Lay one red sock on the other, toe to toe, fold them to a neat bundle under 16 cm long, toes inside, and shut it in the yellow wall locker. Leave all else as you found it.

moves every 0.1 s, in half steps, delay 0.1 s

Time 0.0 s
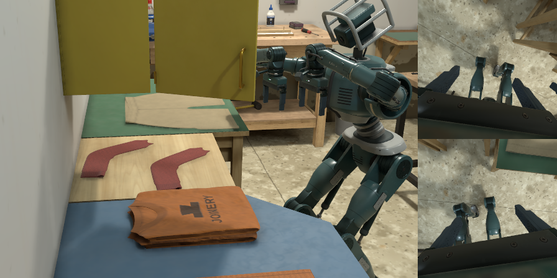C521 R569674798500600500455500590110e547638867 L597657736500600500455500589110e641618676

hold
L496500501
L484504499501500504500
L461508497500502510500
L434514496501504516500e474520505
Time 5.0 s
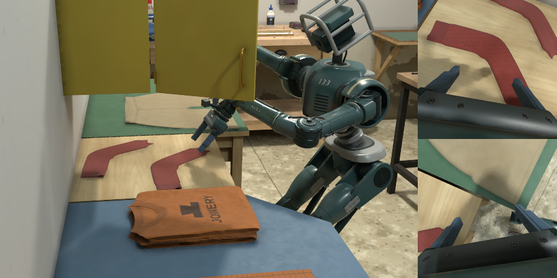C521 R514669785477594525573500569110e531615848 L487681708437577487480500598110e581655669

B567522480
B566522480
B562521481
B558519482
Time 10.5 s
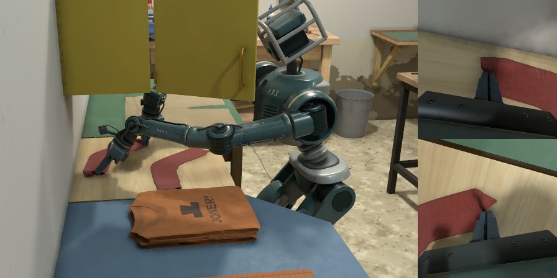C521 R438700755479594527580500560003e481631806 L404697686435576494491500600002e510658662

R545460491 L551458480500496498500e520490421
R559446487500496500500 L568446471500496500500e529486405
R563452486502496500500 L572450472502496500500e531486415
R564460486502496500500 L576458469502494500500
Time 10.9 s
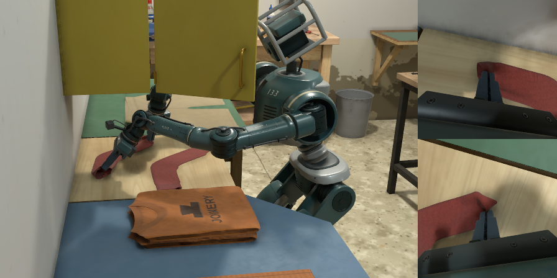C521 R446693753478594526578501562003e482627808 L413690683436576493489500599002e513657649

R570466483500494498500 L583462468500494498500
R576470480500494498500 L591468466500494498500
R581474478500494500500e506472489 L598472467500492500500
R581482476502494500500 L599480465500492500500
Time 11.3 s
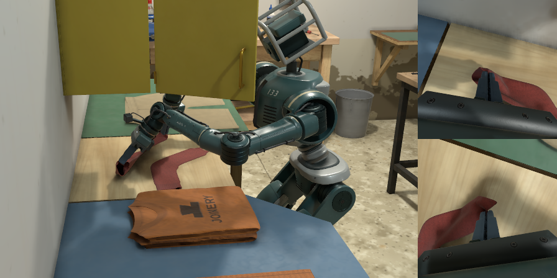C521 R460685749478594526576500565003e484622808 L430682676436576491486500599002e522656633

R579488477502494500500 L596486468500492498500
R571500478500494498500 L588496471500494498500
R565506479 L583504474500494500500e550498454
R561516480500496498500 L579514477
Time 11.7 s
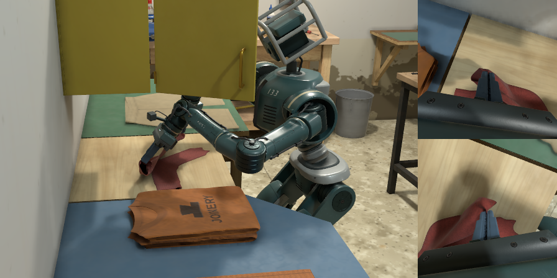C521 R476683744476594525573500568003e484618804 L449680669437576488481500598002e532656620

R555520481 L569518479500496498500
R534514487 L542514488
R511506496 L515506495
hold
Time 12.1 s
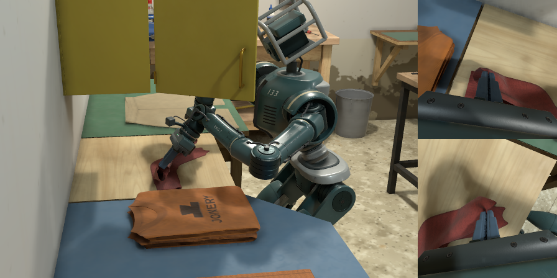C521 R487686740476594525572500570003e483618798 L462683665437576486479500598002e541657613

hold
hold
R500500500
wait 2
R513512493500498500500 L514512497
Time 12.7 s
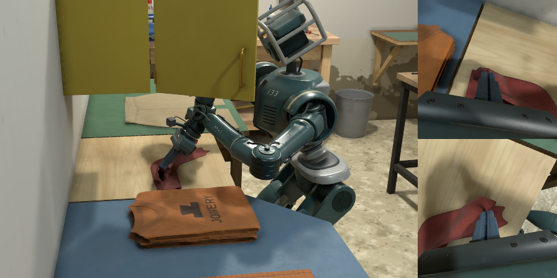C521 R487686740476594524572500570003e483618798 L463683665437577486478500598002e541657613

R530532486500496500500 L534530496500498500500
R542544484e492510459 L545544491
R540546486 L541548490
R527544491 L527544493
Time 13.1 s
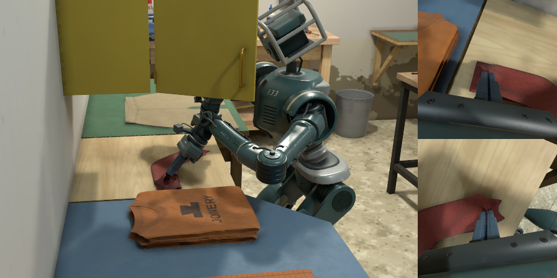C521 R493692737476594524570500571003e482620793 L469689663437577485478500597002e546659611

R511540496 L512540498
R502526500 L504526499
R500512500500500500513 L500512500500500500514
R505502503 L501502496
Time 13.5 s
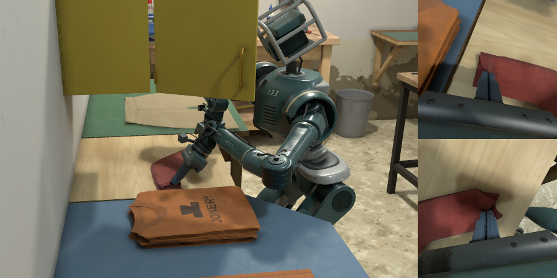C521 R495699736476594524571500571003e480623788 L472696663437577485478500597002e550663609

R508502509500500500526 L502500489500500500528
R508502511 L503500485
R510502512 L503500485
R508490511 L504486487
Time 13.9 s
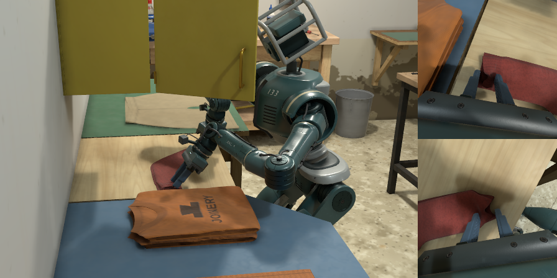C521 R497699738475594524571501571033e480623789 L472696660437577485478500597032e551663608

R506470509500500500510 L502462491
R499464506 L500448488
R490474502496500503522 L497452476502500500505
R475488497493500507500 L493460452506498501500
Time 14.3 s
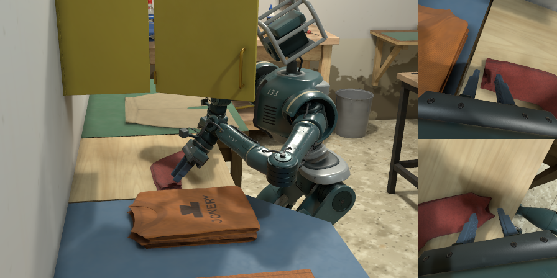C521 R498694739475594523570501571047e481621791 L473689658437577486478500597032e553660607

R462494493492500510500 L489466431510498500506e548474477
R468496494493500507500 L486474415512500500500e555474477
R483498497 L483480410513500502500
R496500499 L487488431509500502500
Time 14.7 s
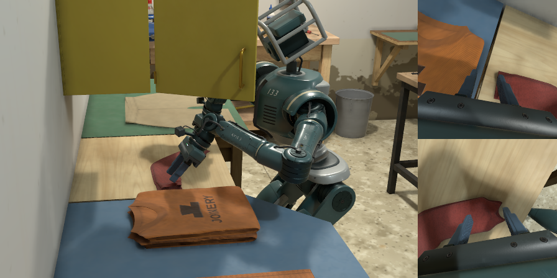C521 R492693738470594519570508571063e482620795 L470682643437578491477493597042e561655603

L494494467504500501500
L499498494
hold
hold
hold
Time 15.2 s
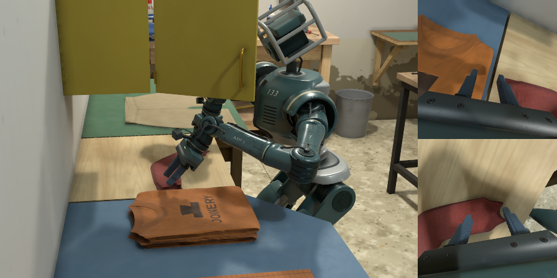C521 R492693738470594519570509571063e482620795 L468681636437577493477490597042e566654601

hold
L500502502
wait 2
R500504498
R499518492500504500500
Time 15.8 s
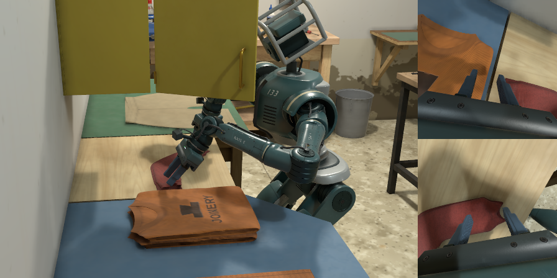C521 R492693738470594519570508571063e482620795 L468681637437577493477490597042e566654601

R497532486500506500500
R498536490
R499532496
R500518500
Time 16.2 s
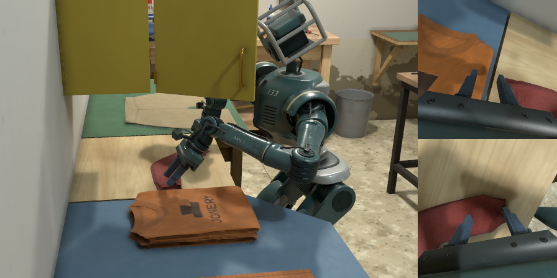C521 R491698736470594520572508569063e481623792 L468681637437577493477490597042e566654601

R500512500498500500490
R495512495498500500490
R490512490498502500490
R483512487498502500490
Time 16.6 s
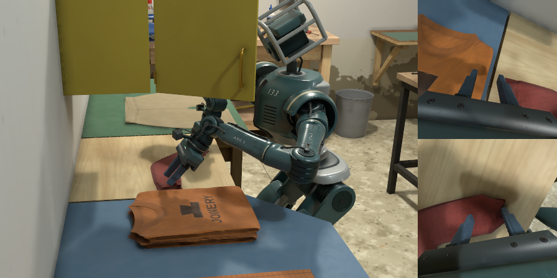C521 R491699736471593520572508569053e480624791 L469681637437577493477490597042e566654601

R483512487498500500490e499500494
R485512487498500500490
R485512487496500503490
R485512487496500501490
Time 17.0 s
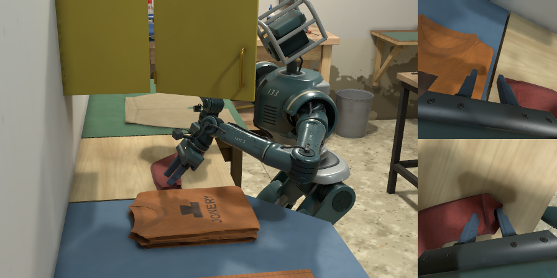C521 R489699733471594520572507569035e480624789 L469681637437577493477490597042e566654601

R483514487498500500490
R488514492500500500490
R493512497498500500490
R498512502500498500492
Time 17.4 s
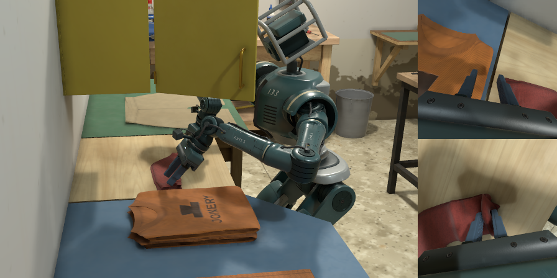C521 R486699731471594520573509568016e480624788 L469681637437577493477490597042e566654601

R501512504500498500493
hold
hold
hold
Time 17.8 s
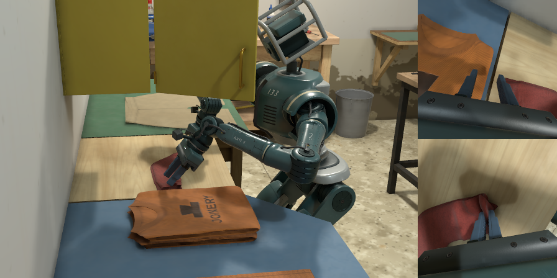C521 R486699731469593518572510569007e480624788 L469681637437577493477490597042e566654601

R496474491
R489438476
R485420464
R487426462
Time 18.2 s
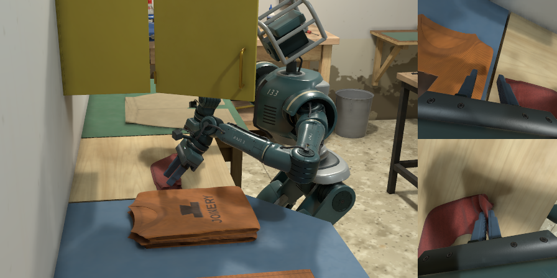C521 R484691727470594519572509569006e481621787 L468681637437577493477490597042e566654601

R484438458500490500500
R484446456500478500500
R484454456500468500500
R484462456500464500500
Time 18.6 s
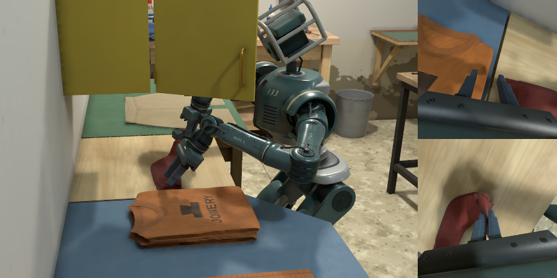C521 R481679719469594516565509576006e483616783 L468681637437577493477490597042e566654601

R484472456498462502500
R484480456498460502500
R484490456496460503500
R483498452494462501500
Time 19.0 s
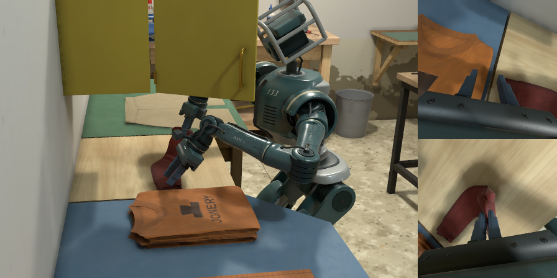C521 R477673710465593506541510591006e484615780 L468681637437577493477490597042e566654601

R483508452492462501500e497510494
R483518454492462501500
R483526454490462502500
R485530454490464500500
